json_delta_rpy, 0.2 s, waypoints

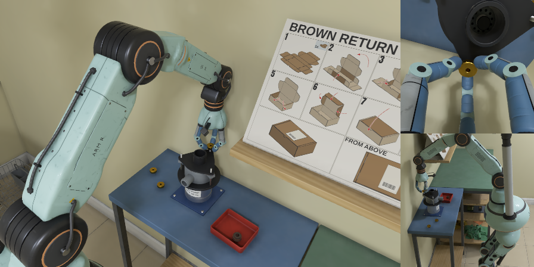R 540 -8 183, 0 -1 -100, 21 98 -1, 21, tips 0 -17 147, 16 10 146, -16 10 147. Base. Camera -158 -442 834, 66 46 -59, 59 -81 4

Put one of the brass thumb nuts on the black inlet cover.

{"arm": {"position": {"x": 0.0, "y": -0.6, "z": -4.4}, "grip": 0.04, "thumb": {"thumb_x": 0.0, "thumb_y": 6.7, "thumb_z": -3.1}, "index": {"index_x": -8.1, "index_y": -5.3, "index_z": -4.0}, "middle": {"middle_x": 9.1, "middle_y": -5.6, "middle_z": -4.7}}, "base": {"forward": 0.1, "left": 0.0, "turn_left": 0.0}}
